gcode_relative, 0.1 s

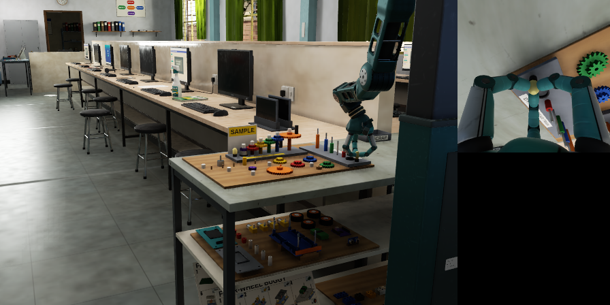R 390 -132 813, 5 0 -100, 82 57 4, 13, tips 0 -15 134, 13 7 135, -13 7 135. Base. Camera -960 968 1241, 89 -38 -24, -40 -92 0

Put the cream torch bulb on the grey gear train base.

G91 G1 X0.0 Y0.0 Z0.0 A-0.2 B0.4 C-9.9 S11.6
M100 (thumb) 0.0 -2.0 0.0
M100 (index) 4.0 2.0 1.0
M100 (middle) -4.0 2.0 1.1
